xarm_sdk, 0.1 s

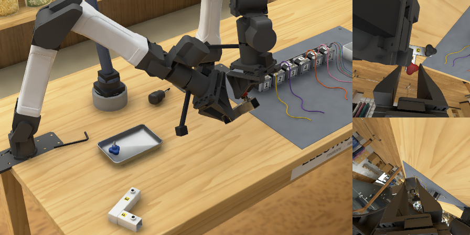R 354 134 97, 41 70 -58, -69 -17 -70, 25. L 346 182 154, 24 3 -97, -20 98 -2, 40. Camera 1216 -700 986, -63 49 -60, 60 80 2
right.set_servo_cartesian([353.6, 133.8, 96.9, -129.6, 24.4, -49.4])
right.set_gripper_position(279)
left.set_servo_cartesian([346.2, 182.2, 154.5, -179.0, 14.0, -168.3])
left.set_gripper_position(453)

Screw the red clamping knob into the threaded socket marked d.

right.set_servo_cartesian([353.3, 133.8, 96.7, -129.6, 24.4, -49.4])
right.set_gripper_position(165)
left.set_servo_cartesian([346.4, 181.5, 153.9, -165.6, 11.7, -151.2])
left.set_gripper_position(487)
